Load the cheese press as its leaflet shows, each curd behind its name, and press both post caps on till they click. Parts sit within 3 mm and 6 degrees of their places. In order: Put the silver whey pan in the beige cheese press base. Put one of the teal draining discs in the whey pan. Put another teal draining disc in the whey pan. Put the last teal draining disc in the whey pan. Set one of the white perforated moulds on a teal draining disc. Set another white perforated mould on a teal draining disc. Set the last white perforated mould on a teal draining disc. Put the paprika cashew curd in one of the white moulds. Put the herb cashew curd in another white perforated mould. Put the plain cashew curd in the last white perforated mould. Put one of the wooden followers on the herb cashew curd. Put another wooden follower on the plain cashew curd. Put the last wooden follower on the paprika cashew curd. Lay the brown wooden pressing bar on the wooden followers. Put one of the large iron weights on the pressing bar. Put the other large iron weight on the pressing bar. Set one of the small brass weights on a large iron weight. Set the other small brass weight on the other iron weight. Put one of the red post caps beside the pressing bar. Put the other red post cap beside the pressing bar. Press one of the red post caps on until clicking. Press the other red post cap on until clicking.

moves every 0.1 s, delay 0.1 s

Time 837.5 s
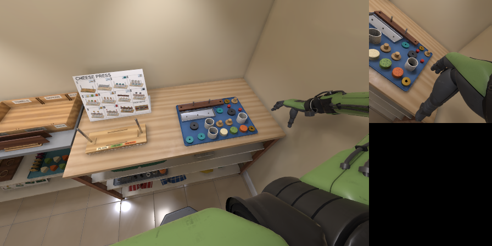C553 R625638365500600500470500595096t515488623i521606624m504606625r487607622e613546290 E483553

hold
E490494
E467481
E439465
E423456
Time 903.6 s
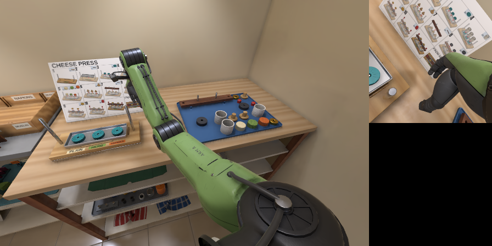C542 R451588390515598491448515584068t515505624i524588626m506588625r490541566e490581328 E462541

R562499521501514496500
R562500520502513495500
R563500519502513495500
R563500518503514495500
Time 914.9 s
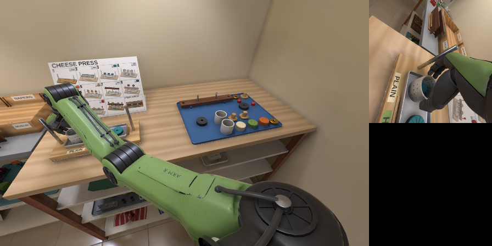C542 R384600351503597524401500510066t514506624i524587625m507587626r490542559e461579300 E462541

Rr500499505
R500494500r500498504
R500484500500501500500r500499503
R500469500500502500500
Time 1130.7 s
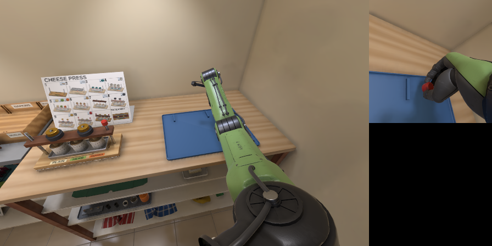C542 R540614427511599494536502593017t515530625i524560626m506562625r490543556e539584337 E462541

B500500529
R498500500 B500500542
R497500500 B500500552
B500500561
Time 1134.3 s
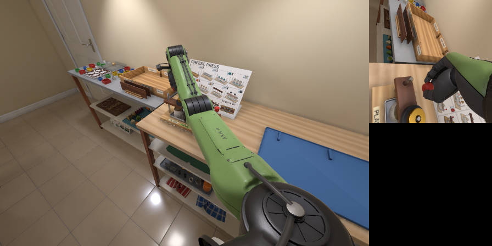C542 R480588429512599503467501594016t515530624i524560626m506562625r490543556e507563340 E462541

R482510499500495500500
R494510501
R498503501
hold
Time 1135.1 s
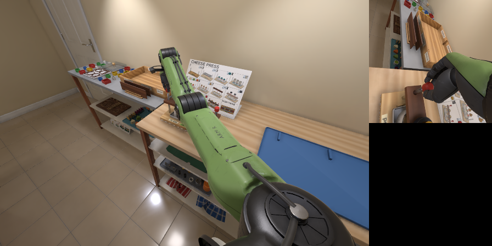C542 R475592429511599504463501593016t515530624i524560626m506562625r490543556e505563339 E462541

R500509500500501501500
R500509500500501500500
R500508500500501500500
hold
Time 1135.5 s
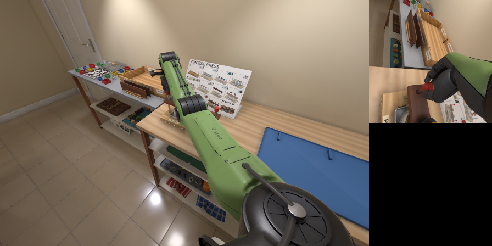C542 R475596429511599503465501594016t515530624i524560626m506562625r490543556e505565339 E462541

hold
hold
Rt501507499i499496499m500498499
Rt501500500i500499500m500499500
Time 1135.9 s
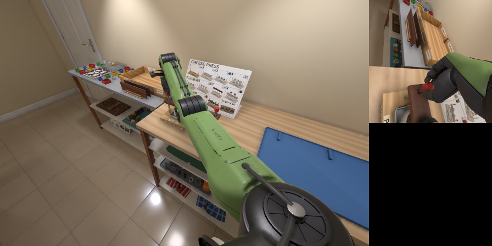C542 R475596429511599503465501594017t515530624i524561626m506562625r490543556e505565339 E462541

R500500500t500499500i500501500m500501500
Rt500498500i500503500m500503500
Rt500497500i500504500m500504500
Rt500494500i500510500m500507500r500499502
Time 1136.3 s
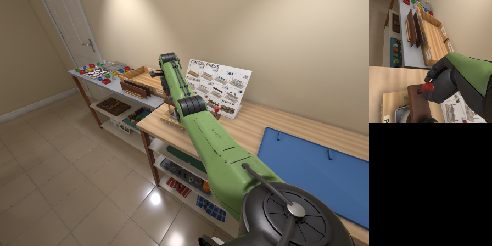C542 R475596429511599504465501594023t515527625i524564626m506565625r490543556e505565339 E462541

Rt500496499i499507499m500505500r500498506
Rt500498500r500498508
hold
Rr500499504
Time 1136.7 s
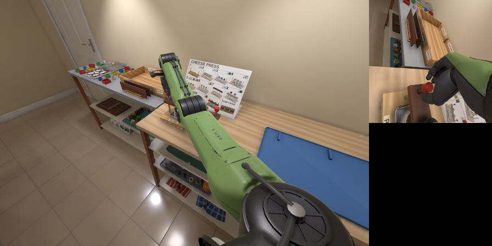C542 R475596429511599503465501594033t515523625i524570625m506570625r490541563e505565339 E462541

R500494500
R500485500500499500500r500500502
R500477500500498500500
R500476499500498500500
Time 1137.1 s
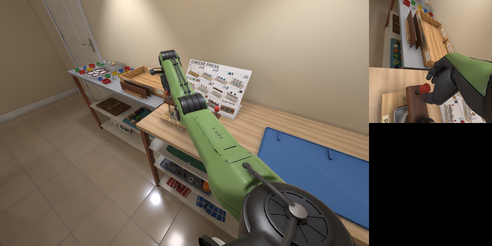C542 R475591429511599504464501593033t515523625i524571625m506570625r490540566e505561339 E462541

R500481499500498500500
hold
R500498500
hold
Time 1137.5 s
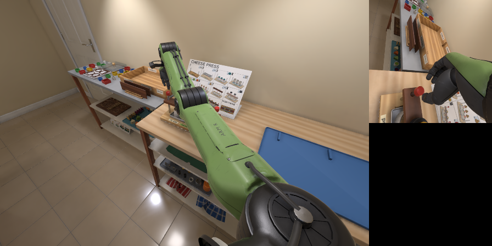C542 R475586429511599504462501592033t515523625i524571625m506570625r490540566e504558339 E462541

hold
Rt504502500i501504501m500501500
Rt528516497i502519501m500512503r500499507
Rt547535485i503548491m500543501r499506531
Rt546553468i502558479m499563490r495547552
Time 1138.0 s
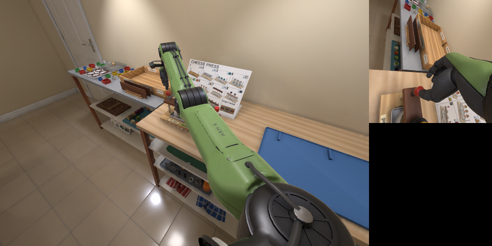C542 R475586429511599504462501592038t544538622i526594626m507588629r489539578e504558339 E462541

Rt519559457i501545475m498560478r494598527
Rt493549462i500525481m498535481r494589501
Rt485528479m499514489r495550482
Rt493509494i498500500m499502498
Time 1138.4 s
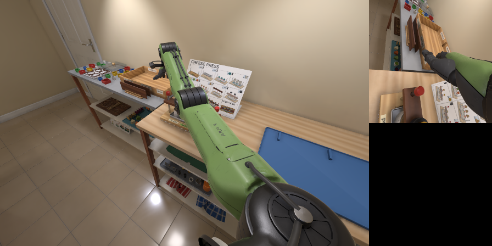C542 R475586429511599504462501592028t561601575i527642599m505647608r483636606e504558339 E462541

Rt498494506i493477519m499478513r500494505
Rt495479512i490445528m499431514r502456517
Rt484466512i492426522m501405481r505414497
Rt472457502i498433506m503427454r506417459
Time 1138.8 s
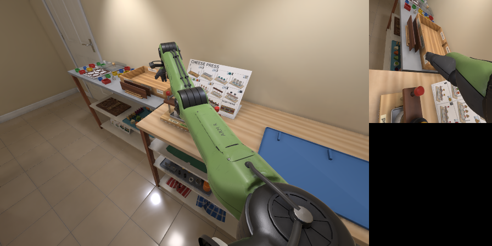C542 R475586429511599504462501592000t551583587i516587628m504575619r486587620e504558339 E462541

Rt473463494i501464497m502468456r504453447
Rt481475496
Rt489488497i500497499m500499494
Rt494497497m500500498r500500497
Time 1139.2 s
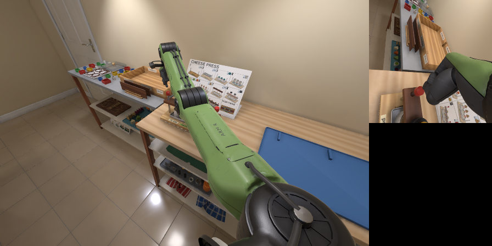C542 R475586429511599504462501592000t525545584i517549625m506543576r490540567e504558339 E462541

R500500500500501501500t498500498
R500499500501503502500t499500498m500500499
R501499500504507504500
R501500500506510507500t499500498
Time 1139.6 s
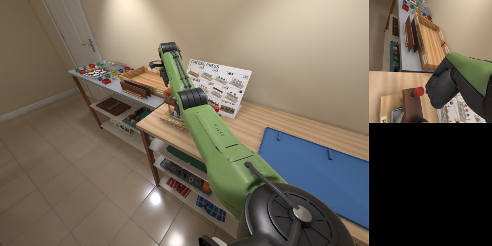C542 R475586429508600506467497594000t522544582i517547624m506544574r490541566e505562339 E462541

R502502499509513509500
R502502498512513512500
R503504496513512512500
R503505496513509511500
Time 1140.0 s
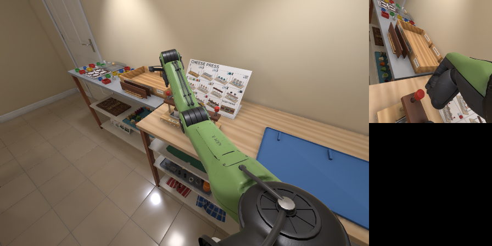C542 R475587429495598521486479597000t521544581i517547624m506543574r490541566e509580336 E462541

R502508496511505508500
R501511498507502505500
R500510499503501502500
hold
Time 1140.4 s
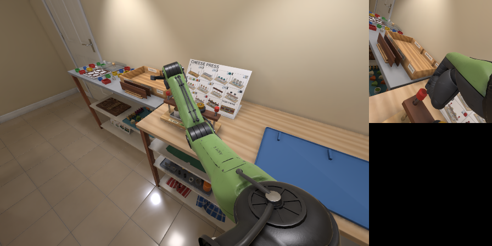C542 R476591428488594532493467594000t521544581i517547624m506543574r490541566e514590333 E462541

R499501500
hold
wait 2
R499501500
R499506500
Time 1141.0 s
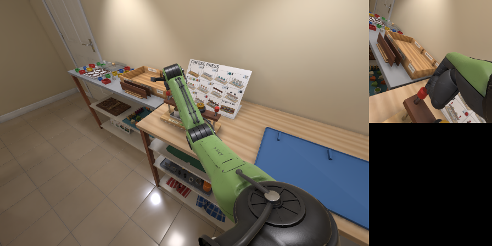C542 R476591428488594532493467594000t521544581i517547624m506543574r490541566e514590333 E462541

R500512500
R500513500
R500510500
R500513500
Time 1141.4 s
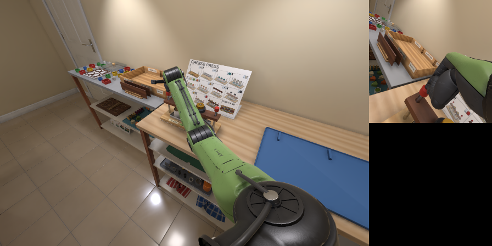C541 R475594429488594533493466594000t521544581i517547624m506543574r490541566e514592333 E462541

R500515501i500501500
R500518502i500501500
R500521502i499502501
R500523502
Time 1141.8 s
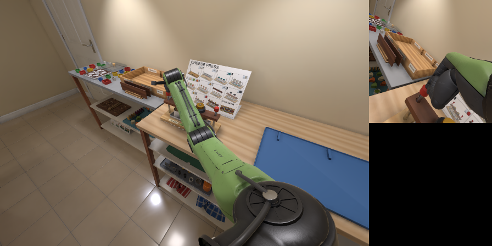C541 R475594429487593534493465593000t521544581i517548625m506543574r490541566e515593333 E462541

R500525502497500499500
R500526503
R500527504i500499500
hold
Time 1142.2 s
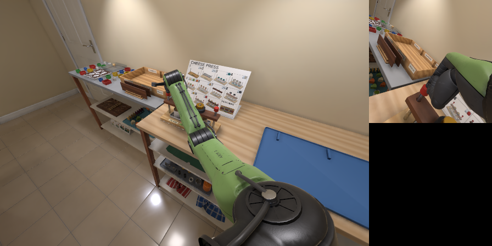C541 R475594429486592536493463593000t521544581i517551625m506543574r490541566e515594333 E462541

Ri500498499
Ri501496499
Ri500497499
R500524504i501495498
R500505502497501500500
